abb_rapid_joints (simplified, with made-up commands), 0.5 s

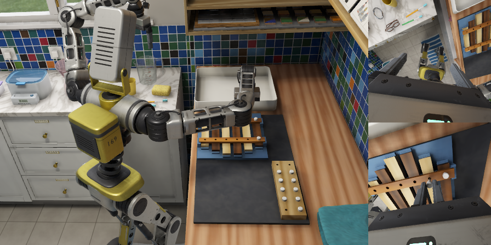R joints 90 45 -89 74 -90 91 -5, 537 -295 96, 0 0 -100, 57 -82 0, 15. L joints 156 26 -111 88 147 -105 58, 322 111 427, 0 0 -100, 0 -100 0, 110. Torso joints 403. Base. Camera -727 -1005 1132, 61 52 -60, 62 -78 -6
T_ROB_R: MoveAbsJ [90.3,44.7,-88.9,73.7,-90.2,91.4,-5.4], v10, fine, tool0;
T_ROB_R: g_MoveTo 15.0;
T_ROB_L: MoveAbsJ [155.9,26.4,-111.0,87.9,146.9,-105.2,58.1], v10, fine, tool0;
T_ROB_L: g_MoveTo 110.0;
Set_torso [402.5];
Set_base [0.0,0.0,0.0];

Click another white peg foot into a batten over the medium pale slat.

T_ROB_R: MoveAbsJ [87.9,44.6,-89.4,73.6,-91.2,88.8,-5.5], v50, fine, tool0;
T_ROB_R: g_MoveTo 0.1;
T_ROB_L: MoveAbsJ [155.8,26.3,-111.0,87.9,146.9,-105.2,58.1], v10, fine, tool0;
